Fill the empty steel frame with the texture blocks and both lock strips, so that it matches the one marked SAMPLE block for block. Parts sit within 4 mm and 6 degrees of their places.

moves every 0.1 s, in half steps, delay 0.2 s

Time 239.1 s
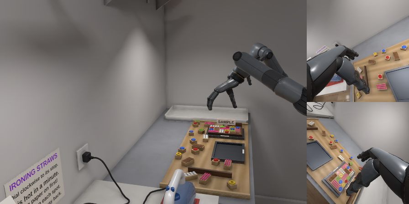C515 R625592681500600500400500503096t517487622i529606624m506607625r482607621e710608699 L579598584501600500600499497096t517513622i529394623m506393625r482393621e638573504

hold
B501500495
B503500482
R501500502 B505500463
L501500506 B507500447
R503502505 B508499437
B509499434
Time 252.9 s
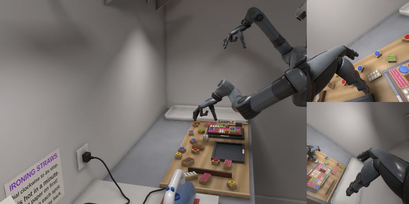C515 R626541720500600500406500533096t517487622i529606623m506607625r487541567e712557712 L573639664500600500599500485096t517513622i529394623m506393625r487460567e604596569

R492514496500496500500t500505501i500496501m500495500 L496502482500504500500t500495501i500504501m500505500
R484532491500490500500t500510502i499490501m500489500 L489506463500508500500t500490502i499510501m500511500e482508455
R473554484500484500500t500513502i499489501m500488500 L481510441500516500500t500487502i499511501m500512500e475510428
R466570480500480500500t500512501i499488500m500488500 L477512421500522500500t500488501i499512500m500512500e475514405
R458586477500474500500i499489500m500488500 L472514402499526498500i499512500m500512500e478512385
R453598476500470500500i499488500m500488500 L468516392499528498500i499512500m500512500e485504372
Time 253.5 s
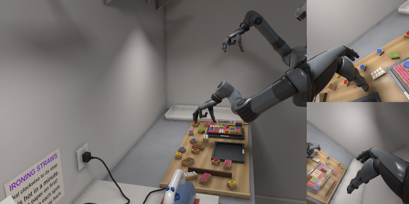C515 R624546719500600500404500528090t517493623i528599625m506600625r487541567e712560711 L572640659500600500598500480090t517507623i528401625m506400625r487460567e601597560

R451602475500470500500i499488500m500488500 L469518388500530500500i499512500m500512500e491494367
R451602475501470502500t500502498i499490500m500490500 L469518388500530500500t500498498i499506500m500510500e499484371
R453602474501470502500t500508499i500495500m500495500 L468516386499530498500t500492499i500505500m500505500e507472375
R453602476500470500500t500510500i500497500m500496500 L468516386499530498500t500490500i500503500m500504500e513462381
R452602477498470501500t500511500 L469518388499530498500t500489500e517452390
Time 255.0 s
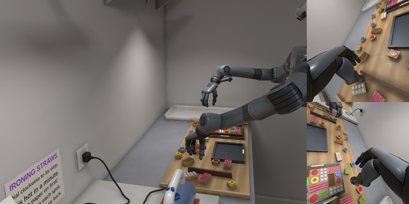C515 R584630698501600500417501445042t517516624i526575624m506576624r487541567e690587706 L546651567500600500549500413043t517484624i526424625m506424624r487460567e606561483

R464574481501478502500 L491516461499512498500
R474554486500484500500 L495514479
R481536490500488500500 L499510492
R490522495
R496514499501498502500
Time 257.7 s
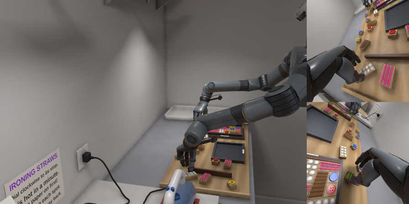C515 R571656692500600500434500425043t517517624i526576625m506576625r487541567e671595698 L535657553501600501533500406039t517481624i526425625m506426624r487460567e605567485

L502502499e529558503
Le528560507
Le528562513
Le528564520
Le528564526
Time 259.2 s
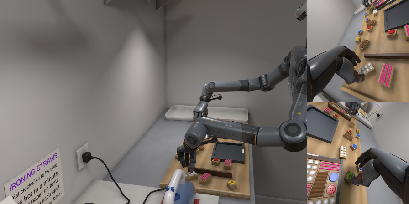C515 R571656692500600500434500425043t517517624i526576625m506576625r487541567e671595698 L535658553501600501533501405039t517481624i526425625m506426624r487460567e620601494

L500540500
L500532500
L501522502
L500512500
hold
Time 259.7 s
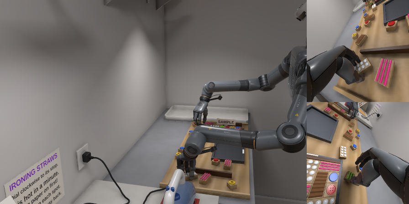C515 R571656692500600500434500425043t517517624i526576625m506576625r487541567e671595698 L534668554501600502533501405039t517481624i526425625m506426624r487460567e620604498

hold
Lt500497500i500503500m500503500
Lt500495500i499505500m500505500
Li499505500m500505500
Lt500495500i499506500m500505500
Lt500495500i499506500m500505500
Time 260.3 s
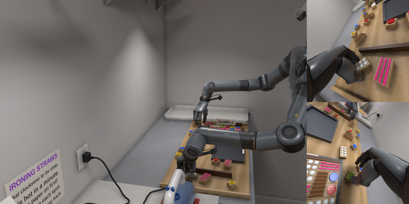C515 R571656692500600500434500425043t517517624i526576625m506576625r487541567e671595698 L534670554501600501533501405035t517479624i526428625m506428625r487460567e620604498

Lt500498500i500501500m500501500
Lt500494498i500502499m500501499r500500499
Lt500490497i500503498m500503498r500500497
Lt501489497i500505498m500504498
Li500506499m500505499r500500497
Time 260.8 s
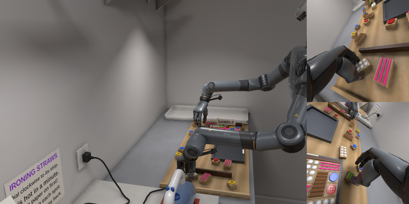C515 R571656692500600500434500425043t517517624i526576625m506576625r487541567e671595698 L534670554501600501533501405029t517477624i526431625m506431625r487460566e620604498

Lr500500497
L501494502r500500497
L501484502m500505498r500500497
L500470500
L499458498r500499497
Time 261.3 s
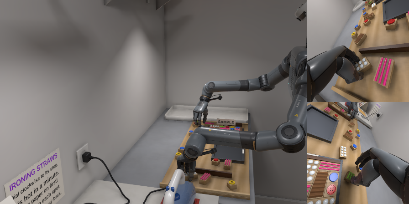C515 R571656692500600500434500425043t517517624i526576625m506576625r487541567e671595698 L534669554501600502533501405027t517475623i525431625m506432625r487460562e620604498

L500450500
L502450499
L500462500r500499498
L500476500
L498486501
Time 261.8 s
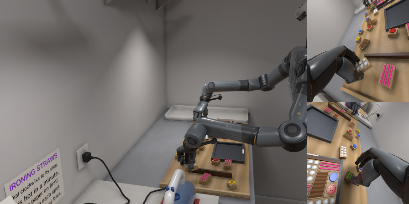C515 R571656692500600500434500425043t517517624i526576625m506576625r487541567e671595698 L534657554500600501533501405027t517475623i525432625m506432624r487459558e620601495

L500494500
hold
hold
hold
L510494509503496501500
L521490522503488501500
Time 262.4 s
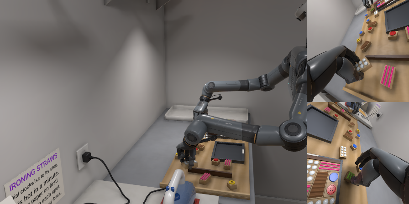C515 R571656692500600500434500425043t517517624i526576625m506576625r487541567e671595698 L534655554501600501532501405027t517475623i525432625m506432624r487458556e620600494

L537490538505480502500
L552494552505472502500
L564498562508466504500
L572500572508462506500
L576500577508460506500e589558541
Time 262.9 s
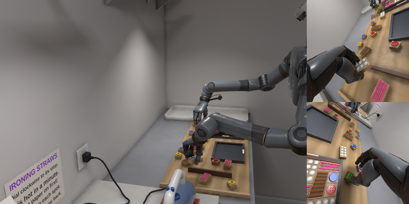C515 R571656692500600500434501425043t517517624i526576625m506576625r487541567e671595698 L544653563499600505549505413027t517475623i525432625m506432624r487458556e628604492

L574500578509458507500e596562562
L575502575507458508500e601556577
L578504577507460508500e606546590
L576504577505460509500
L573506576503460509500e598518591
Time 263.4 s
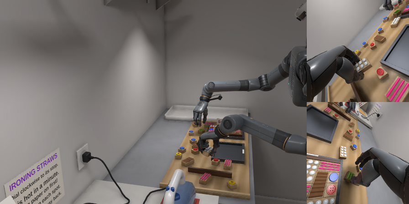C515 R571656692500600500434501425043t517517624i526576625m506576625r487541567e671595698 L564653584489599511577515438027t517475623i525432625m506432624r487458556e652618504

L566512568503466508500e567504559
L554518557503472508500e537498532
L537520540502480506500e512500511
L523520524501488504500e497500497
R499500498 L513516512501494502500e488500489
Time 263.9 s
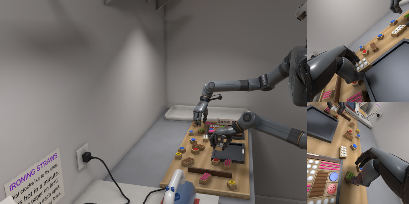C515 R572656693500600500434500425043t517517624i526576625m506576625r487541567e671595698 L580655602479597511591523467027t517475623i525432625m506432624r487458556e674622523

L506512504e487500488
Le491502493
hold
hold
hold
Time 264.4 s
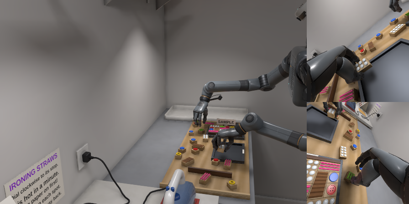C515 R571656692500600500434500425043t517517624i526576625m506576625r487541567e671595697 L583658604477597510592525471027t517475623i525432625m506432624r487458556e672623522

R501512502 L496510501e482500491
R499528504 L492522503499502498500e477502489
R499542504 L493530498
R499548503 L496534495
R501544504 L499528496
R501536502500498500500 L501522497
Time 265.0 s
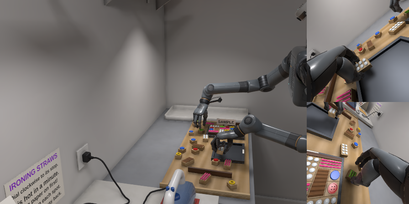C515 R571662693500600500434500425043t517517624i526576625m506576625r487541567e670596696 L582663604478597510592523470027t517475623i525432625m506432624r487458556e669623520

R500524500 L501514496
R499514498 L497508492
R500506500 L497508492
hold
hold
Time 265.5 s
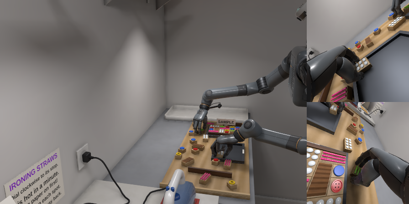C515 R572670693500600500434500425043t517517624i526576625m506576625r487541567e667598693 L581667603478597510592524470027t518475623i525431625m506432624r487458556e669623520

Rt500503500i500497500m500497500 Lt500493499i500505499m500504499r500499500
Rt500509500i499491500m500492500 Lt500498500i500502500m500501500r500499500
R498502501t500503500i500497500m500497500 L498508494t500501500i500499500m500499500r500501500
Rt500506499i500497499m500498499r500500499 Lt500502500i500499500m500499500r500501500
Rt500509498i500496499m500496499r500500497 Lt500503500i500498500m500498500
Rt500511498i500494499m500494499 Lt499504500i500498499m500498499
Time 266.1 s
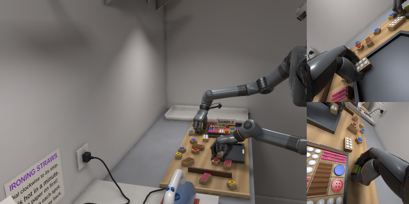C515 R572671694500600500434500425032t517522624i526570625m506571625r487541567e667599693 L581667603479597510592524470028t519475623i526430625m506431625r486457556e669623520

Rt500498501i500501501m500500501r500500501 Lt499505500i500498499m500497499
Rt500501500i500501500 Li500498500m500498500
Rt501506499i500498499m500499499r500500499 Lt498506501
R500500500t501510498i500496499m500496499r500500497 Lt498506501
Rm500496498 Lt498507501
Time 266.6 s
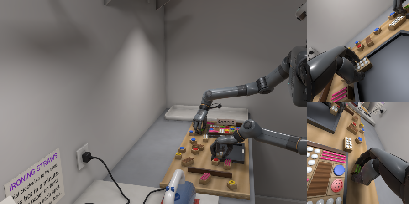C515 R571671693500600500434500425030t517523624i526570625m506570625r487540566e667599693 L581667603479597510592524470032t519476622i526428624m506427624r487458556e669623520

Rt500509498i500494499m500495498r500500497 Li500498501
R500498500r500500497 L503506501t497508502i500497501
R500492500m500495499 L507504514498494507500t497508502
R500486500t501509498r500500497 L510502528500492513500t498508502i500496500e502504516
R500472500 L504504524501494508500t501508501i500499500e483504506
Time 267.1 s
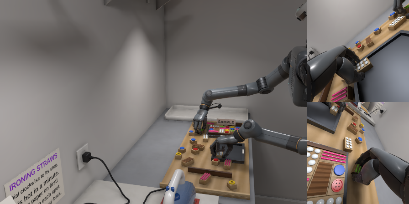C515 R572670693500600500434500425027t517526623i526569624m506570624r487541561e667598693 L581667603478597510592524470033t518477622i526428625m506427624r487458556e669623520

R500460500 L489506512i500501499e474502499
R498452501r500501498 L482506504t503505500e477502500
R498454501 L481508500t504502500
R497464499 L483510500t504498500
R498476501r500501499 L488510502t503496500
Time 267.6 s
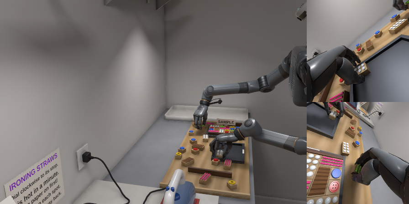C515 R572662693500600500434500425027t517526623i526569624m506570624r487541558e669596696 L580666607473596509592529474043t515486624i526426625m506427624r487458556e666624522

R498488501 Lt502495500
Lt502494500
L501506497t502495500
R498500501 L506502498t502495500
L506494500
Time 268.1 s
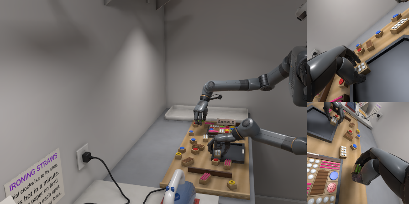C515 R572656693500600500434500425027t517526623i526569624m506570624r486542556e671595698 L578666608473596509592528474040t518483623i526426625m506427624r487458556e664624523

L505480502
L503462503t499500500
L503452501t498501500
L503456501i500499500r500501503
L500466500t498501500r500501505
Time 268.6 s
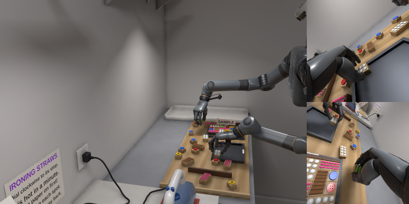C515 R571656694501600500434500425027t517526623i526569624m506570624r486542556e671595698 L579663608473596509592529474035t520478623i526426625m506427624r487458556e666624522

L500480500m500499500r500501508
L500488500t499501500
Lt499501500i500501500r500500505
hold
hold
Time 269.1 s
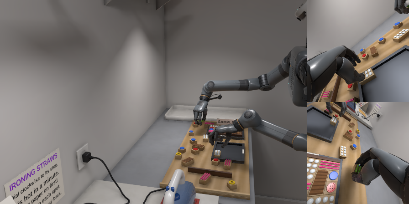C515 R571656694500600500434500425027t517526623i526569624m506570624r486542556e671595698 L580654608473596509592529474037t518479623i526425625m506426624r487460564e666624523

R504494486500498500500 L493496487499506496500t500503500i500498500m500498500r500500501
R508490468498494501500 L488492472496512489500
R512490445497490503500 L482492455493520481500m500498500e463494456
R517492426495488504500 L478496442490526478500i500499500e448488442
R521496410493484505500 L475498441489530476500
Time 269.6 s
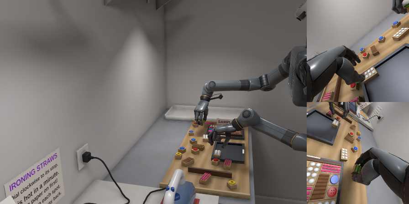C515 R573654689500600499436499423027t517526623i526569624m506570624r486542556e672595698 L578653604479597509592523467041t517482623i526425625m506424625r487460567e665623520

R524498398491480505500 L476500445489528476500
R524500394491480505500 L484508459490522482500
R524500394491482503500 L491516474492514490500
R524500394489480504500 L495516485495506493500
R525500396489480504500 L498510494
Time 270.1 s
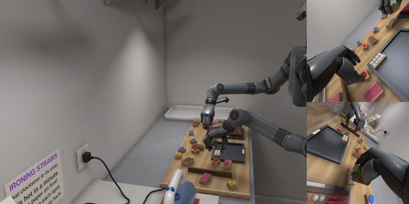C515 R578653665496600493448492415027t517526623i526569624m506570624r486542556e677600695 L574654591497600503584504446042t517483623i526424625m506424625r487460567e651619507

R524502394491480503500 L499506498
R523504397491482503500
R521510408491484503500
R518516426492486503500
R513518447494490502500
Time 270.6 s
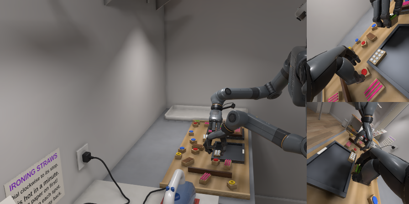C515 R584654636495598484465483408027t517526623i526569624m506570624r486542556e678606690 L573656589500600501582500443042t517483623i526424625m506424625r487460567e649618505

R507518466496494501500 L501500502
R503516484
R502512493
hold
R500500500500498500500
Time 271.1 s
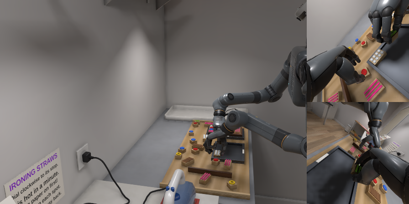C515 R587658623494598479473478406027t517526623i526569624m506570624r486542556e676609685 L573657589500600501583500444042t517483623i526424625m506424625r487460567e649618505

hold
R500500500500500500500
hold
hold
R496510499 L501512497500502500500
R491522499 L503524497500504500500
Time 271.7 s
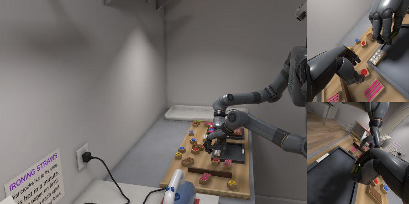C515 R587659623495598479473478406027t517526623i526569624m506570624r486542556e676609685 L573657589500600501583500444042t517483623i526424625m506424625r487460567e649618505

R491528499501502502500 L502536495500504500500
R494530500 L501542496500504500500
R496528501 L501542497500504500500
R498524501 L502534499
R496514499 L500522500
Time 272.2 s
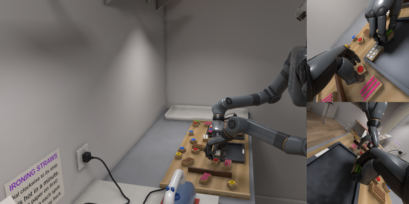C515 R585665622494598479473478406027t517526623i526569624m506570624r486542556e675611683 L574665588500600500581500441042t517483623i526424625m506424625r487460567e650618504

R492506501t501507498i500496499m500497499 L500512500t500497500i500503500m500503500
R494502502t500502500i500499500m500499500 L500506500t500492500i499508500m500508500
Rt500499500i500501500m500501500 Lt500498500i500503500m500503500
Ri500501500m500502500 Lt500495500i500502500m500502500r500500499
Rt500498500i500502500m500502500 Lt500491499i500503499m500503499r500500497
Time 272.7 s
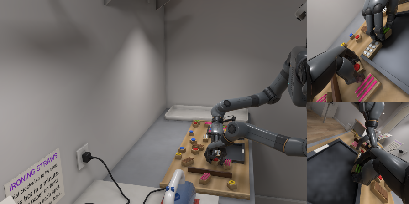C515 R584668623494598479473478406028t517525623i526570624m506570624r486542556e674611682 L574669588500600501580500440037t517480623i526427625m506426625r487460567e651618505

R500502500i500502500m500502500 Lt500496500i500505500m500505500r500500501
Lt500502500r500500501
Rt500498500 Lt500499500i500501500m500501500
Ri500499500m500502500 Lt501492498i500501499m500501499r500500498
Rt499497500i500499500 Lt501487497i500501499m500502498r500500497
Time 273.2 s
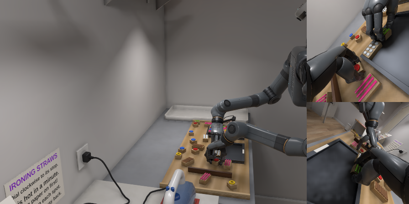C515 R584668623494598479473478406031t517524623i526572625m506572624r486542556e674611682 L574669588500600501580500441029t517476624i526431625m506431625r487460566e651618505

Li500503499
Li500505499m500505498r500500497
R500500500498500501500 Lt501492499i500506499r500500497
R503496503484500503500m500502500 L500494500
R505492507469500509500 L500484500m500505499r500500497
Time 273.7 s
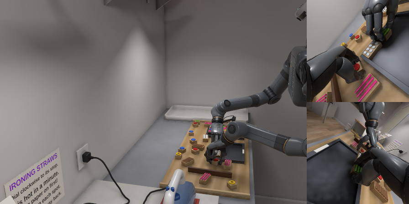C515 R584668623494598479473478406033t516523623i526572625m506572624r486542556e674611682 L574669588500600501580500441027t517474623i526430624m506430624r487460563e651619505

R505490509465500510500t500498500m500499500r500500501 L500470500
R505490507469500509500t501499500i500501500r500499504 L500456500
R501494496481500507500r500498506 L500450500t501490498r500499497
R497498484r500498507 L500452500
R491500480r500499506 L500464500
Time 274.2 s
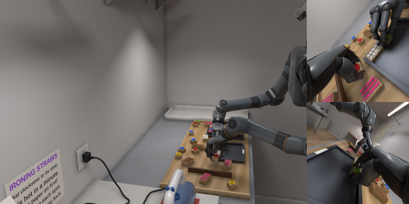C515 R585666623487590457475455414035t516520623i526572625m506573624r487542558e678613680 L574663588500600501580500441027t517475623i526431624m506431624r487460559e650618504

R491500480 L500476500
R493500481 L500486500r500499499
R495500480 L500492500
R495500487
R497498492
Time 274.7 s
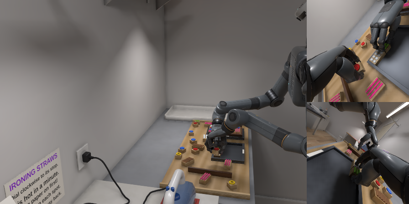C515 R583666618486588455476453415035t517520623i526573625m506572624r487540566e677614678 L574655588500600501580500440027t517474623i526431624m506430624r487458557e649618503

R498498494
Rt500502500
R501500502
R505496507t500504500
R507488508
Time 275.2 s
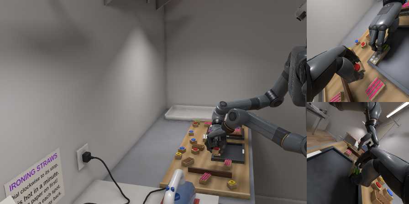C515 R583666617486588455475453415038t517518623i526573625m506572624r487540566e676614677 L574654588500600501580500440027t517474623i526431624m506430624r486458556e649618503

R506478506 L500500500
R504468505t499500500r500500501
R501460504t500499500
R501462502
R500468500
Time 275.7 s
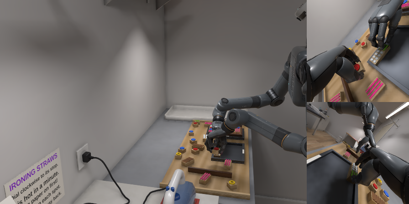C515 R584660618486588455475453415034t517522623i526573625m506572624r487540566e678614679 L574654588500600501580500440027t517474623i526431624m506430624r486458556e649618503

R500480500
R500490500
hold
R500498500
hold
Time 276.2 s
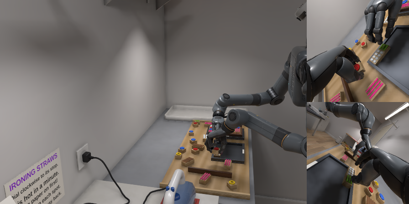C515 R584654618486588455475453415035t517521623i526573625m506572624r487540567e678612681 L574654588500600501580500440027t517474623i526431624m506430624r486458556e649618503

hold
R493496509504506499500t500496500i500504500m500504500 L513496508503494503500
R483492519508512497500 L527494518507486508500
R473490531511522496500t500497500 L549496530508478512500
R464494542516530492500 L563500539510472516500
R457496551519538489500 L568502542511468519500
R448498558521542488500 L563508539510470518500
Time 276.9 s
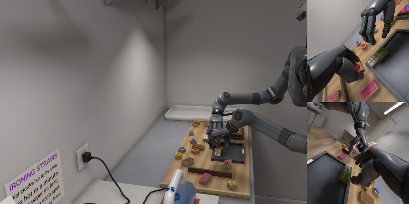C515 R580653622484591461467458416042t517518623i526576625m506576624r487540567e678611683 L579654592495600505586507449027t517474623i526431624m506430624r486458556e657619507

R442496559521544488500 L547516530507480513500
R440498559520546484500 L528522520503488509500
R440500559519546483500 L513520508
R442502559519544483500 L504514501503498501500
R449508554516538484500 L500508500
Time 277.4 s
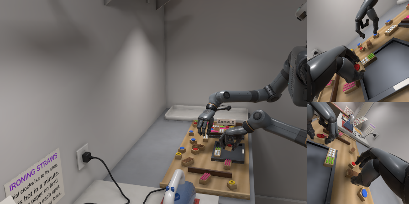C515 R566652639486598484432479430042t517517623i526576625m506576624r487540567e674609685 L592656601480598509593522470027t517474623i526431624m506430624r486458556e677620516

R458514544512532485500
R470520534509524488500
R480520522506516492500
R491518510503508497500
R497512503502504499500
